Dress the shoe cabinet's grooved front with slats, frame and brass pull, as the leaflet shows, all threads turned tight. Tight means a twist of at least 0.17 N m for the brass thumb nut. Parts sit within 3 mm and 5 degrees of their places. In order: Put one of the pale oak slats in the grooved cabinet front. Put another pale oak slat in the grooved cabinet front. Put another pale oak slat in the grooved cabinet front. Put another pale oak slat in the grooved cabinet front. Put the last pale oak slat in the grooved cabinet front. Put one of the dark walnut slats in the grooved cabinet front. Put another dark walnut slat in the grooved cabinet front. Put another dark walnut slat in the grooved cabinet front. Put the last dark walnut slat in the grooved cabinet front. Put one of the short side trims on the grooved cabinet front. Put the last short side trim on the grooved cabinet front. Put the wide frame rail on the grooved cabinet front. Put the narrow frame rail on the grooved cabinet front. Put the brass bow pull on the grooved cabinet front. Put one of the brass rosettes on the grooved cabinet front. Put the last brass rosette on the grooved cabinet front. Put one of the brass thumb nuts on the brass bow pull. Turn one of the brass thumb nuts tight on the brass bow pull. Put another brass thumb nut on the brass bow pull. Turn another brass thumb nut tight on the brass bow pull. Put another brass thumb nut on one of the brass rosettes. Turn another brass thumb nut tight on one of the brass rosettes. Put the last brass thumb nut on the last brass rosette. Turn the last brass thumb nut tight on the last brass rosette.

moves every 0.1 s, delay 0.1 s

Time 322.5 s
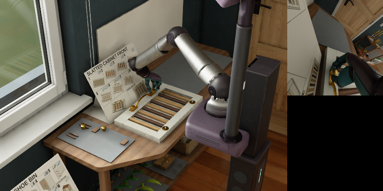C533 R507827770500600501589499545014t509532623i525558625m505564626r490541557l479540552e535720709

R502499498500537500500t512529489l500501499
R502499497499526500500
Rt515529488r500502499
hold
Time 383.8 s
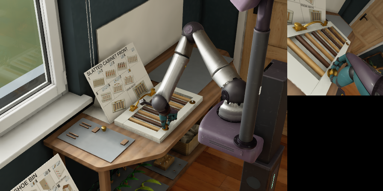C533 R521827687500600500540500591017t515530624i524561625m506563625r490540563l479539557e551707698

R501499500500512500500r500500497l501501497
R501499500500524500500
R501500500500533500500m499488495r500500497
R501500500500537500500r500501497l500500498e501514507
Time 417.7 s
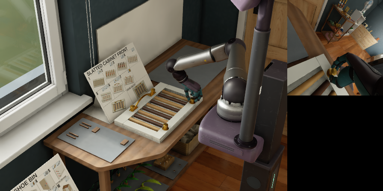C533 R561827745500600499600500492025t516525624i524565626m506565625r490543556l478542551e604735714

R501499499501454500500t500499500i500501500
R501499499500438500500t500501500i500502500m500502500r500499500e519473493
R501499499500431500500i500503500m500503500r500500503l500499501
R500499499500429500500r500498506l501498505e534470486
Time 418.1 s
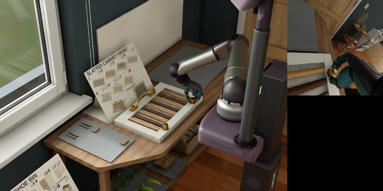C533 R561827745500600500588500548027t516525624i524567626m506567625r490542556l478542551e609727712

R500499498500428500500t499500500r500499504l500498504
R500499498500428500500r500498506l501498506e544470478
R500498498500429500500r500499505
R500499498500429501500l501500504e544474473
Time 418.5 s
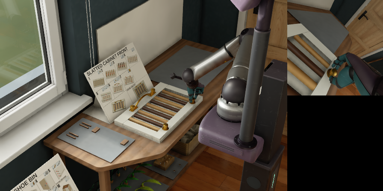C533 R561827745501600499524500597028t515525624i524568626m506568625r490540564l478539557e622717706

R500499498500429501500l500500502
R501499498500428501500r500500501
R501498499500428501500
R502498499500429501500
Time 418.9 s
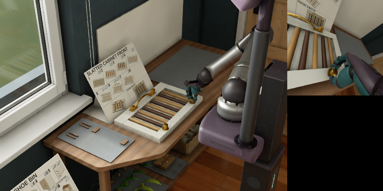C533 R560827745501600500444501583028t515525624i524568626m506568625r490540566l478539559e629708699

R502498499500429501500
R502499499500429501500e477500511
R502499500499428501500t500504500i500494500m500496500
R501499500499429500500
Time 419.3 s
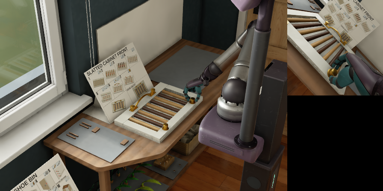C533 R561827744500600501401500516027t515526624i524567626m506568625r490540566l478539559e622706701

R501499500499432500500t500504500i499494499m500496500
R501499500499451500500t500499500i499494500m500496500
R500499501499472500500i500495500m500496500
Ri500498500m501500500
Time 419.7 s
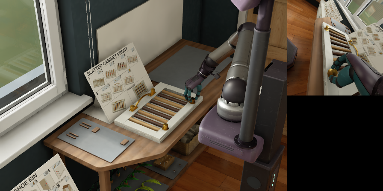C533 R561827744500600500411500455021t516526624i524561626m506563625r490540566l478539559e614712707

R500499500500500499500t500506499m500499499
R500499500500522500500t500511498i499497498m500497498r500500497l501501498
R500499500500545500500t500512497i499495498m499495498
R500499500500563500500t501509498i499496498m500497499r500500497l501501497
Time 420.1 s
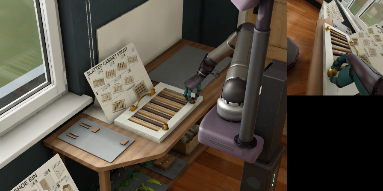C533 R561827745500600500402500480018t515529624i524561625m506563625r490540563l479540557e617710705

R500499500501570500500t501509498i499495499m500496499r500500497
R500499500501572500500t501509498l500500498
R501499499501572500500t501511498r500500497l500500498
R501499499501572500500t501513497i499494498m500496499r500500497l500500498
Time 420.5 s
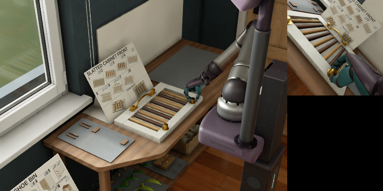C533 R561827745500600500413500550018t515528624i524560626m507562625r490540561l479540555e626705699

R501499499501572500500t501514496l500501498e524526499
R501499499500573499500m499495498r500501497l500501498e510533509
R501499499500573499500l500501498
R501499499500572499500l500501498e474531524
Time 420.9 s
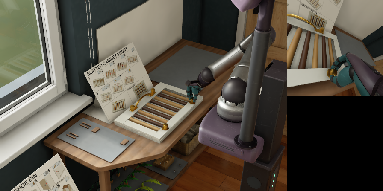C533 R561827745500600499480501598018t515529624i524561626m506563625r490541558l478541552e630714700

R501499499501572499500
R500499498501572499500t502512497r500501499e457531526
R500499498501572499500
R500499498500572499500
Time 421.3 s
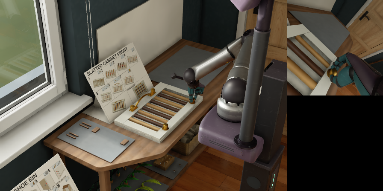C533 R561827745499600500559500581018t515529624i524561626m506563625r490542557l478542551e618723709

R500499498500572499500r500501499e462534516
R500499498499572499500
R500499498499568499500t501509498i499495498m500496498
R500499498499548499500t500503499i499498499m500499499
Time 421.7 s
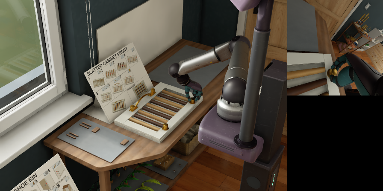C533 R561827745500600500599500511018t515529624i524561626m506563625r490542556l478542551e607734713

Rt500499500i500501500m500501500r500499501
Rt500497500i500503500m500503500
R500499498500496500500t500495500i500504500m500505500
R500500499500476500500m500504500e508493498
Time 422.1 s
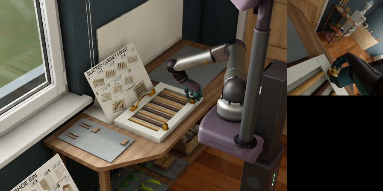C533 R561827745500600500599500490024t515526624i525565626m506566625r490541557l478542551e605736714

R500500499500454500500t500499500i500502500
R501499499500437500500i500503500r500499502l500499501
R501498499500430500500r500499504l500500503e530467489
R500498499500429500500i499502500l500499504
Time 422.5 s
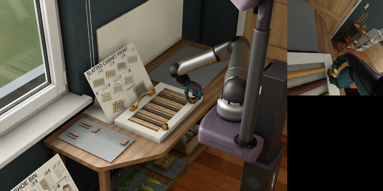C533 R561827745500600500587500549028t515525624i525568625m506568625r490541558l478541552e610729712

R500499498500429500500r500500506l501497504e540470482
R500499498500429501500m501501500l501498505
R500499498500428501500r500500504e546472474
R500499498500428501500
